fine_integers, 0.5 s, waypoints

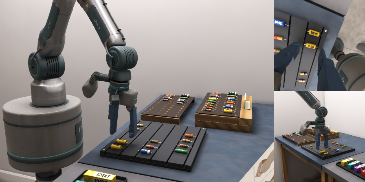R 345 -367 43, -12 6 -99, -91 39 13, 56. Camera 392 -1283 394, 3 97 -23, 100 -3 -1
34540,-36657,4300,16952,-25616,-1740,5641

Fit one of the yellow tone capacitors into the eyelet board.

34284,-37291,1225,16895,-25556,-1661,5641
